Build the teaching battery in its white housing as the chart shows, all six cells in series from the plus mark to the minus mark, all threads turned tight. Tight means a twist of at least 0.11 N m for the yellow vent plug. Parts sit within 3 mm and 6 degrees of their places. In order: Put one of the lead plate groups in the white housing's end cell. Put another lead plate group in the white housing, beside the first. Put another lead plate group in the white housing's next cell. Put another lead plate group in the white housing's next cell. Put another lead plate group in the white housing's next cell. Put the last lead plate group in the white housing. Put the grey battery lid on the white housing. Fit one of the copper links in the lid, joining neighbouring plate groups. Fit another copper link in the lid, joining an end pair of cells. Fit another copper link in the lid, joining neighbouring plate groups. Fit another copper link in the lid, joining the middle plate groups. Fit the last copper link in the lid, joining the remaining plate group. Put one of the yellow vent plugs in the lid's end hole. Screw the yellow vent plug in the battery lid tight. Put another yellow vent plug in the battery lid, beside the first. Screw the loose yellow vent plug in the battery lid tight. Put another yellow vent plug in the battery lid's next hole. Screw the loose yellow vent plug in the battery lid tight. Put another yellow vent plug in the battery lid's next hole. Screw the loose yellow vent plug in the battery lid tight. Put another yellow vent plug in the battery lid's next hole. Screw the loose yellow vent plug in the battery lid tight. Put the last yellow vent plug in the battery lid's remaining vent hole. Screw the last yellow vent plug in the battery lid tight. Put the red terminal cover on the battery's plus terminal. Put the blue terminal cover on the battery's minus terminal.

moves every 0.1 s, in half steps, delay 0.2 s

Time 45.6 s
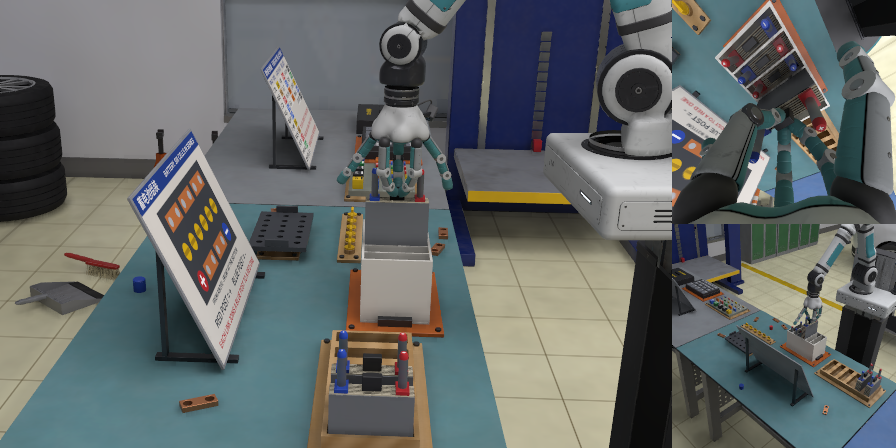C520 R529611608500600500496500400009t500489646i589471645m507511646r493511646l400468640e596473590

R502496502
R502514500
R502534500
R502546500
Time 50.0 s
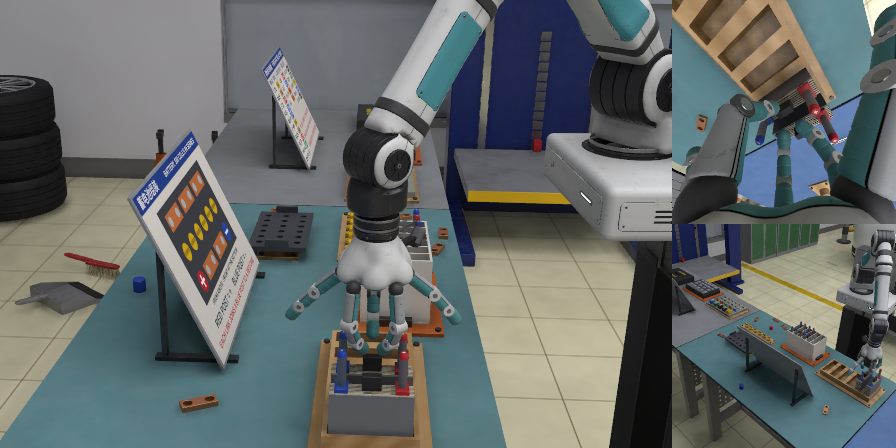C520 R515632506500600500496500400030t500477647i613464629m514519647r487518647l387463629e571494548

hold
R502514504t500504500m498497500r502497500
R502526504t500505500m497496500r503496500
R502528502t500506500m497496500r503496500
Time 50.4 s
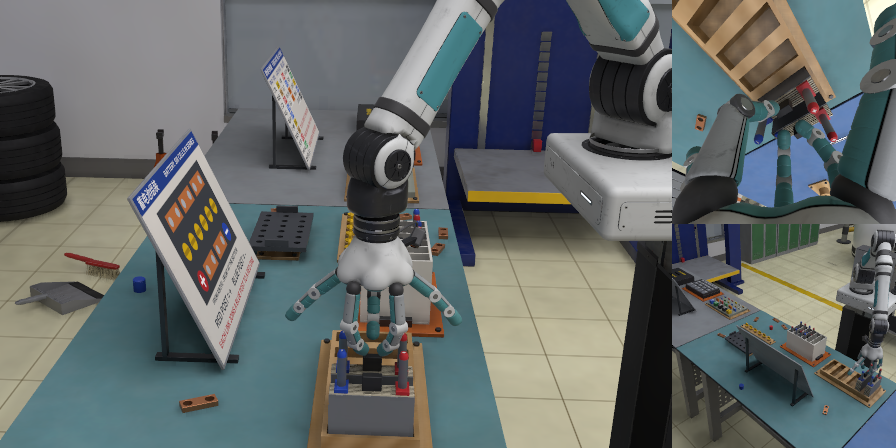C520 R515633507500600500496500400029t500478647i613464629m513518647r487518647l387463629e570495547

R502522502t500506500m497496500r503496500
R504514502t500505500m497496500r503496500
Rt500506500m497496500r503495500
Rt500506500m497495500r503495500
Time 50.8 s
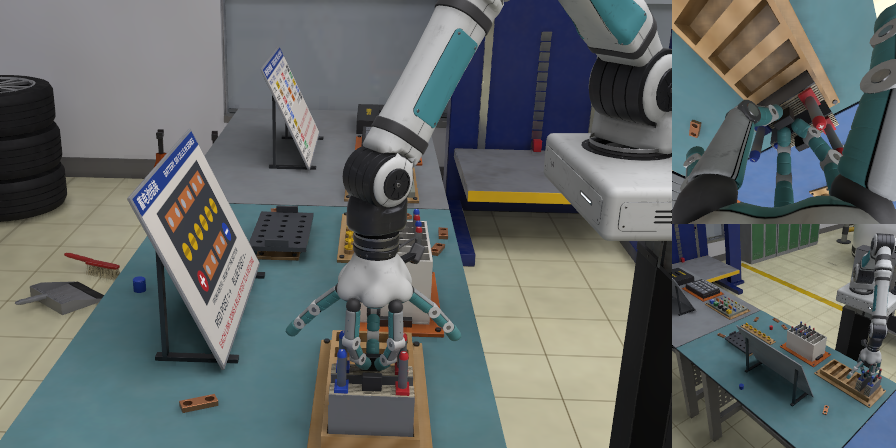C520 R515639507500600500496500400016t500485647i613464629m510514647r490513647l387463629e568498546

Rt500502499m499499499r501498499
Rt500511493i499500501m494492494r506491494l502501502
Rt500520486i497501503m489485488r511484487l505502504
Rt500525481i495502504m487480484r514480483l506502505
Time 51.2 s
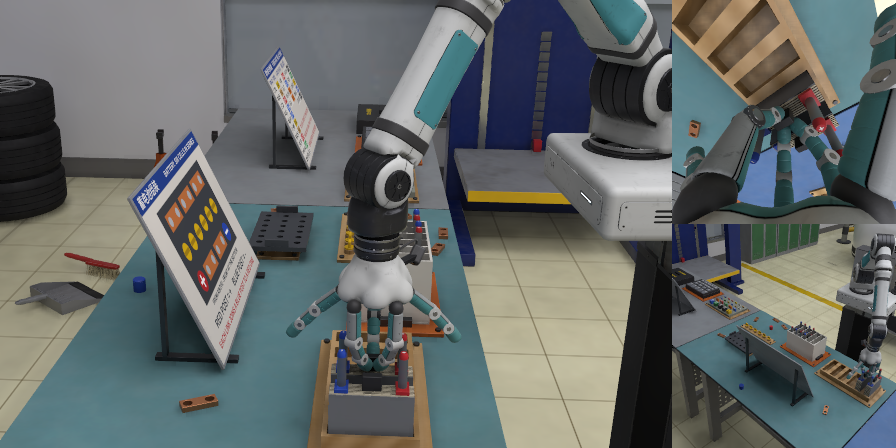C520 R515639507500600500496500400011t500488647i612464629m508512647r492512647l388463629e568498546

Ri494502505l506502505
Rt500524482i494502505m489481486l506502505
Ri494502505l506502504
Ri494502504l506502504
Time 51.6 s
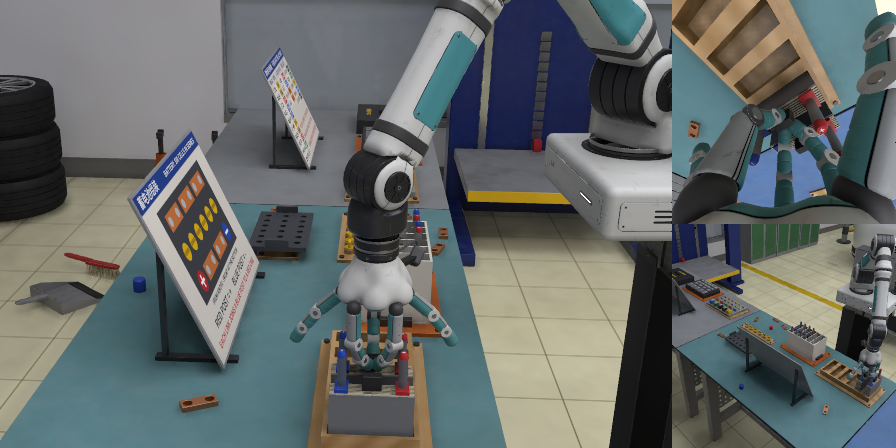C520 R515639507500600500496500400008t500489646i606466634m506511646r493511646l395466635e568498546

Ri494502504r512480485l506502504
Ri493502504l506502504
R502490502i494502504l506502504
R502470502i495502503l506502504
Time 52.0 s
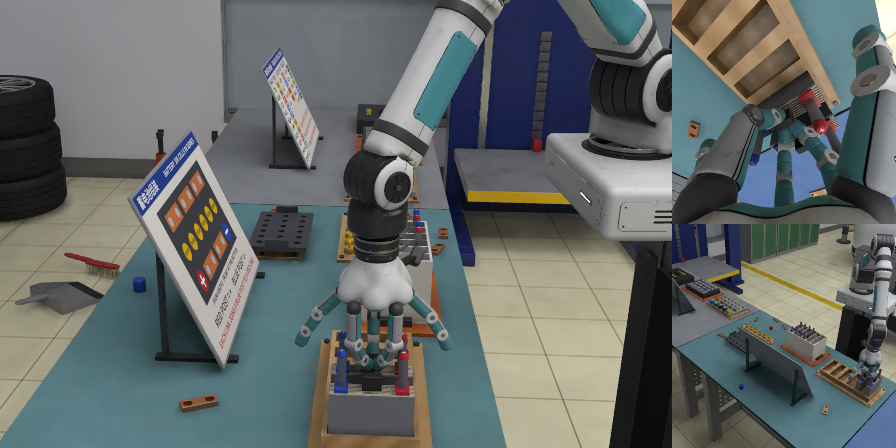C520 R515639507500600500496500400008t500489646i599468639m506511646r493511646l402468640e568498546

R502444504500502500500i495501503l506502503
R502422512500510502500i495501503m490480486r512479484l505502502
R505412524500524500500
R508422550500548500500i496501502
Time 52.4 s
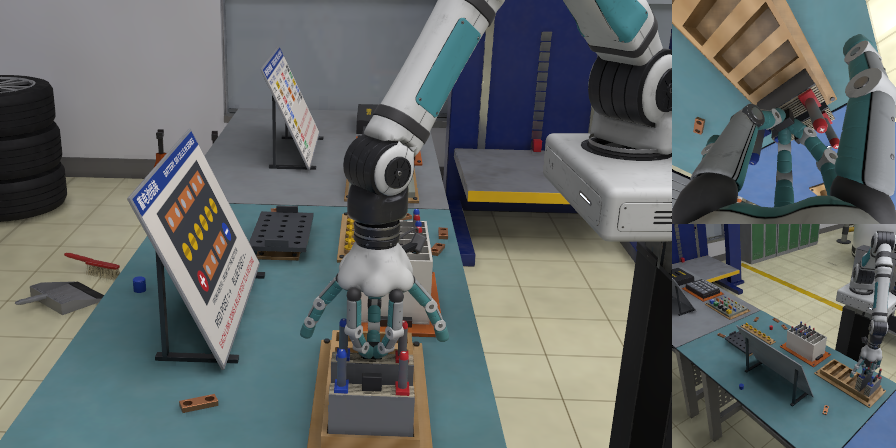C520 R516630508500600500493500400008t500489646i593470643m506511646r493511646l410471644e572493549

R510440572500572500500
R513452584500582500500
R513454584500584500500
R513454582500584500500
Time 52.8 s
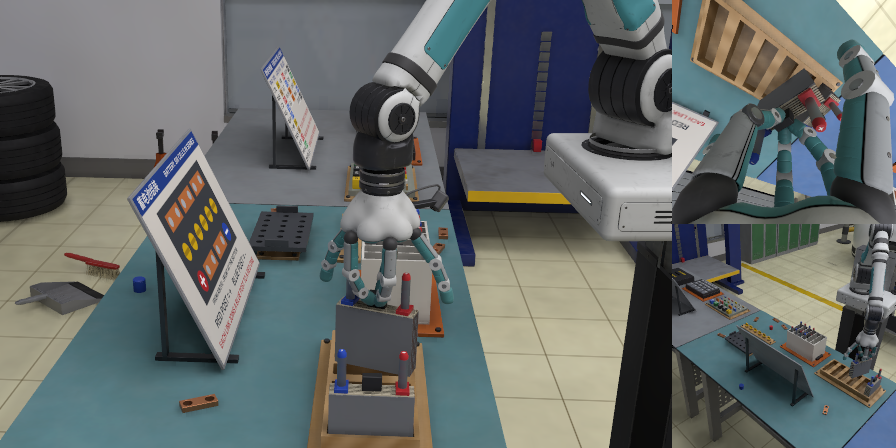C520 R518618521500600500448500415008t500489646i589471645m507511646r493511646l411471645e580483560

R513454582500584500500
R513458584500584500500
R513462586502584500500
R513468586502584498500
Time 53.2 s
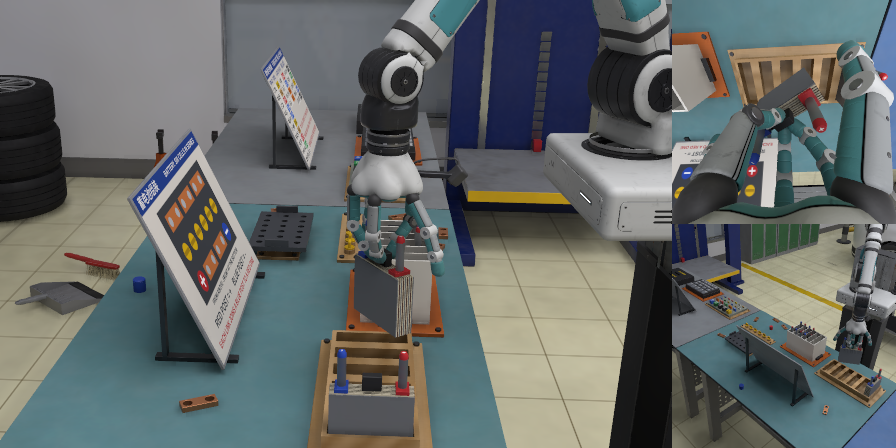C520 R520610539500600499407499463008t500489646i589471645m507511646r493511646l411471645e588477570

R515472587500582498500t500525482m490480486r510479484
R515478587500582500500
R515482589502584500500
R515486591502584500500
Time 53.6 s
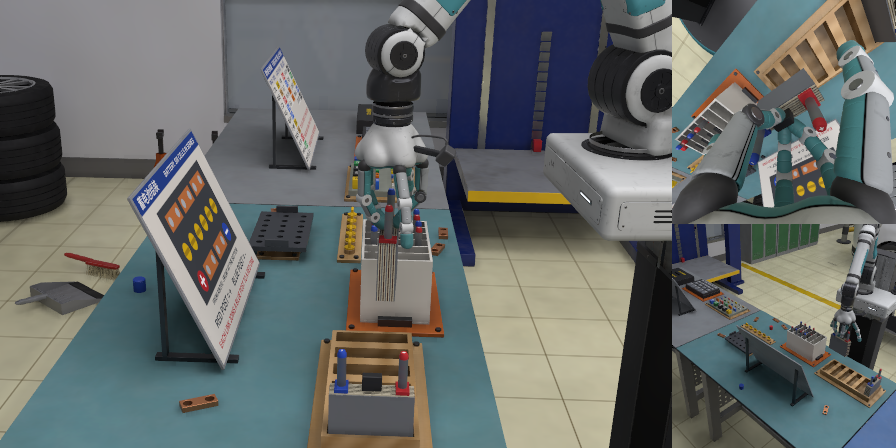C520 R523605558500600499403500526008t500489646i589471645m507510646r493510646l411471645e596474578

R515492591502584500500
R515496591502584500500
R513498590500582500500
R515498591500582500500
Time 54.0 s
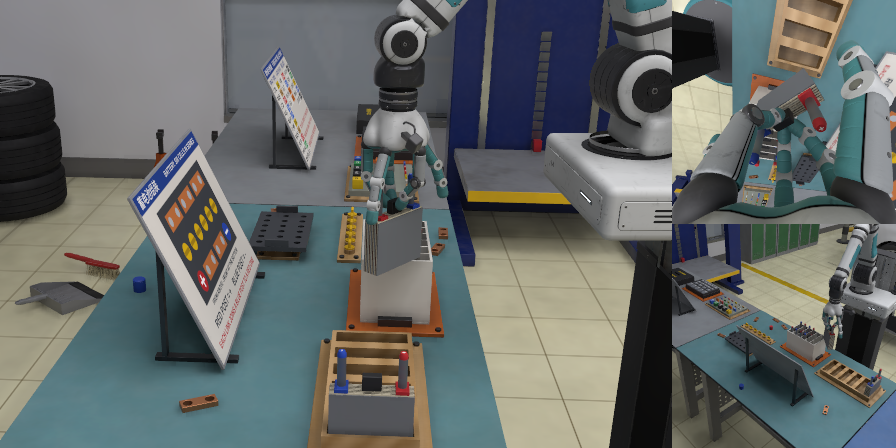C520 R526605578500600500438500579008t500489646i589471645m507510646r493510646l411471645e600472583

R515500589502580500500
R514498574502566500500m492480486
R510498554502550500500
R505494530502528500500
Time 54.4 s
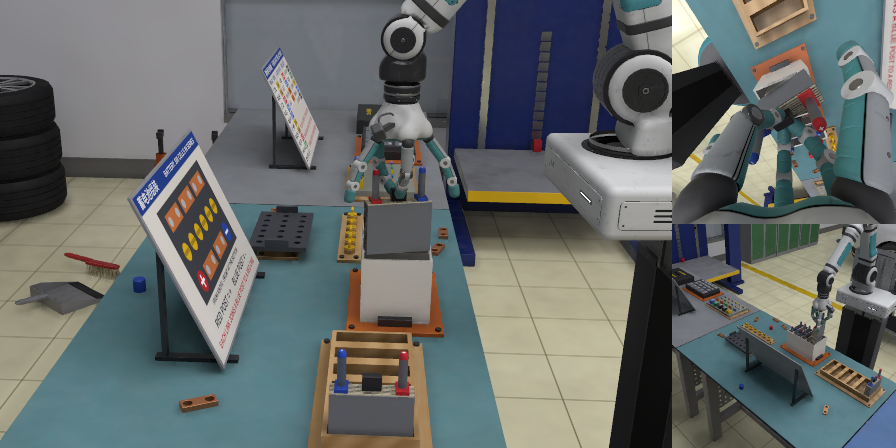C520 R529607596500600499492501600008t500489646i589471645m507510646r493510646l411471645e600472586

hold
hold
Rr509479485
hold
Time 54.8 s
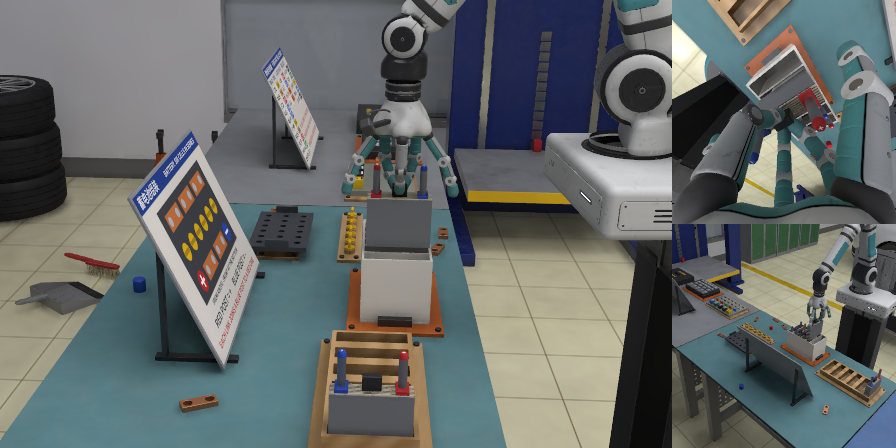C520 R529607600500600500504500600008t500488646i589471645m507510646r493510646l411471645e600472587

hold
R502494500
hold
hold
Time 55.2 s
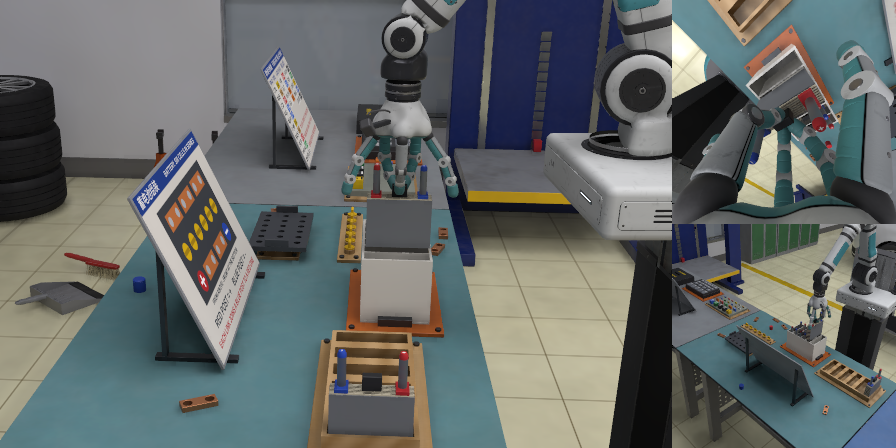C520 R529607599500600500504500600008t500488646i589471645m507510646r493510646l411471645e600472587

hold
hold
R502494500
R500496500
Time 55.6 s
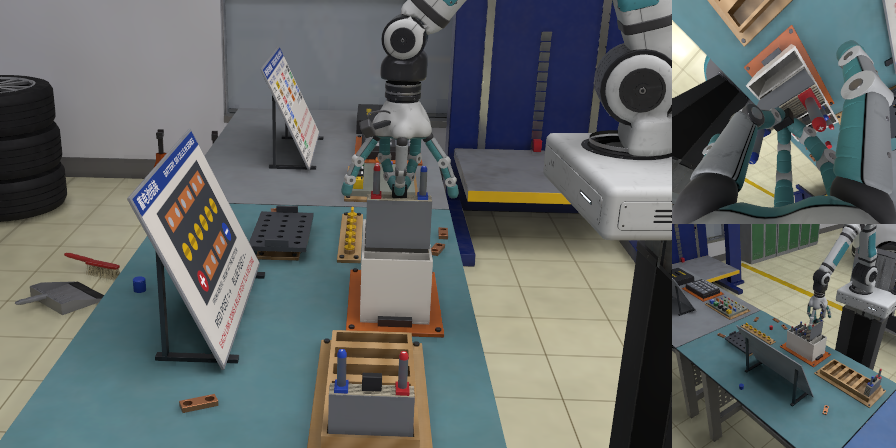C520 R529607599500600500504500600008t500488646i589471645m507510646r493510646l411471645e600472587

R500498500
hold
R502496502
R504498502
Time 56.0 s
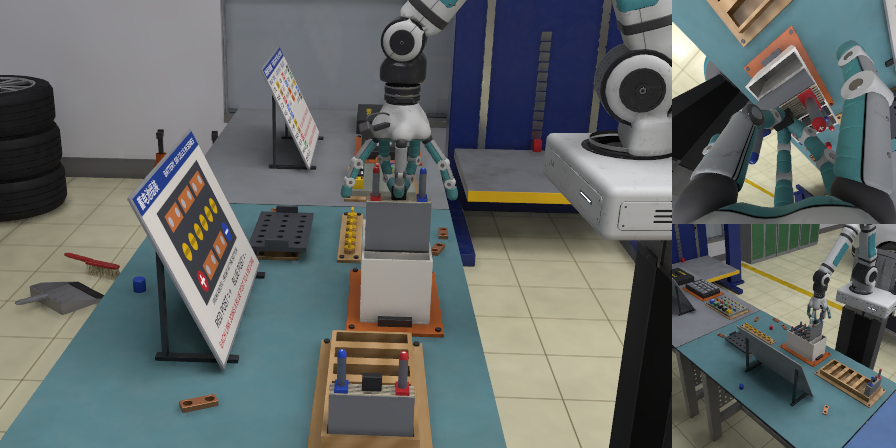C520 R529608599500600500504500600008t500488646i589471645m507510646r493510646l411471645e599472587

R502500502t500526481m493479486r508478485
R502502502
R502504500
R502500500
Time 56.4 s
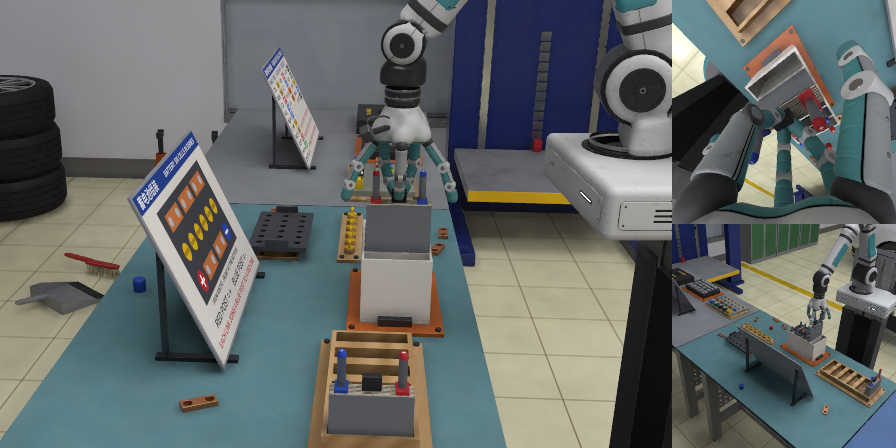C520 R529610599500600500504500600008t500488646i589471645m507510646r493510646l411471645e598473588

hold
R502492502
hold
R502496502
